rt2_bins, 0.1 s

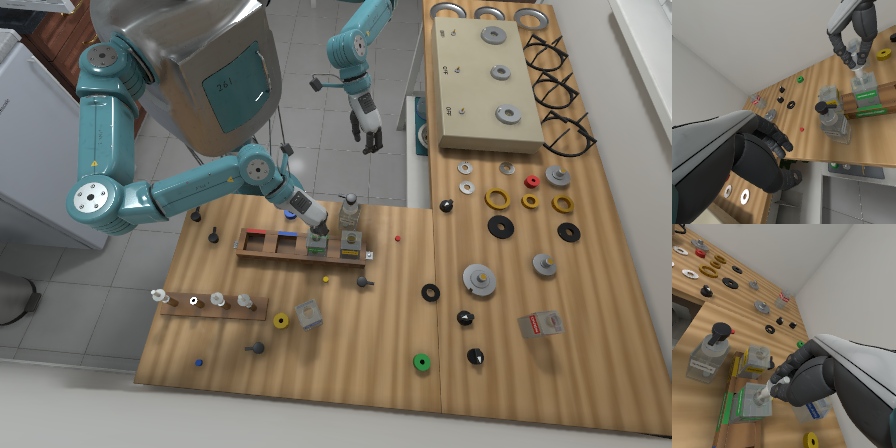R 547 -184 176, 3 6 -100, 100 4 3, 1, tips 15 39 125, 24 53 126, 6 56 125. L 512 61 216, -1 0 -100, -96 29 1, 28, tips 15 -25 124, 24 -68 126, 6 -69 126. Base. Camera 786 -422 893, -25 34 -90, 80 61 1

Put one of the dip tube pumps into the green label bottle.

0 128 128 122 128 128 128 255 128 128 128 128 128 128 128 128 128 128 128 128 128 128 128 179 128 128 128 128 128 128 128 128 128 128 128 128
